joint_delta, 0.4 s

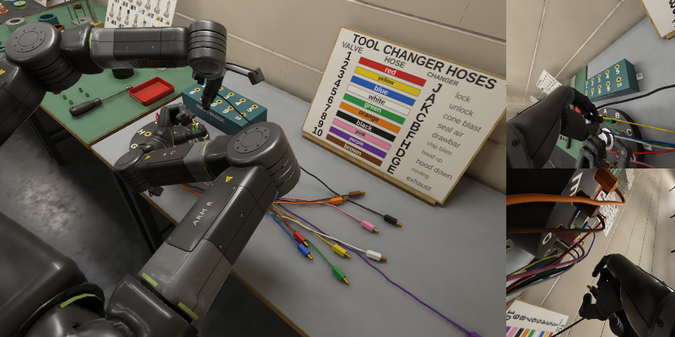R joints 105 6 -115 110 3 -93 27, 547 32 147, 88 -48 -2, 48 88 1, 22, tips 17 21 106, 17 73 108, 6 43 74, -10 40 66, -21 39 60. L joints 115 2 -94 68 68 -105 70, 574 25 194, -10 33 -94, -95 -30 -1, 8, tips 15 -32 124, 24 -55 125, 5 -55 125, -10 -43 56, -22 -41 51. Torso joints 233. Base. Camera 53 -390 645, 60 33 -73, 49 -87 0

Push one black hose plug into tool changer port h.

R465508574519555419554494t500504500i501496499m500500499r500500499l500500500 L486612505604473606371492t501484495i498506497m500509496r500501500l501501501 T504 B500500500
